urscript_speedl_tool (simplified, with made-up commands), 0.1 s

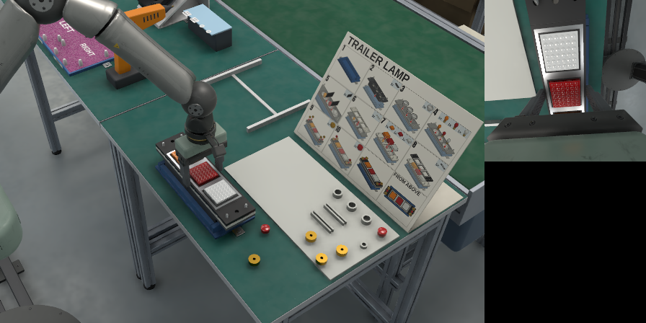R -85 1022 992, 0 100 0, -82 0 -57, 79. Base. Camera 1089, 1 70 71, 100 -1 0

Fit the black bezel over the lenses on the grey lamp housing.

speedl(in_tool([-0.001, 0.001, 0.003, -0.02, -0.01, 0.02]), a=5)
rq_move(46)
set_base([0.000, 0.000, 0.00])
